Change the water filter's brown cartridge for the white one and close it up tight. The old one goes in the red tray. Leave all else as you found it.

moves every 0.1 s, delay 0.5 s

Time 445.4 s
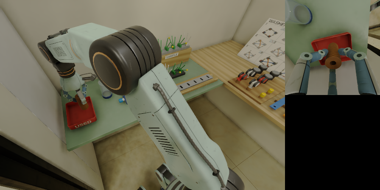C547 R427617355500600500469500405031t500479647i521513646m478513646e493533303

R500518500
R500517500
R500513500
R500509500
R500507500t500509496i491495496m510493495
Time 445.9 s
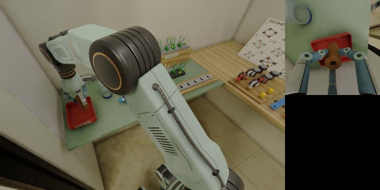C547 R427620355500600500469500405031t500479647i521513646m478513646e493534303

R500504500t500503499i497498499m504498499
R500502500t500499500i501500500m499500500
Rt500497500i503501500m497501500
Rt500495500i504502500m496502500
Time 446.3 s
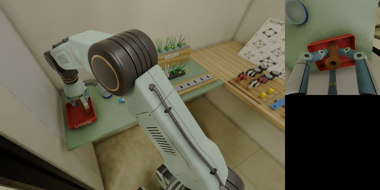C547 R427627355500600500469500405031t500479647i521513646m478513646e492536304

Rt500481499i515509500m485508500
Rt500484499i512507500m489507500
Ri507504500m493504499
R500498500t500498500m499501500
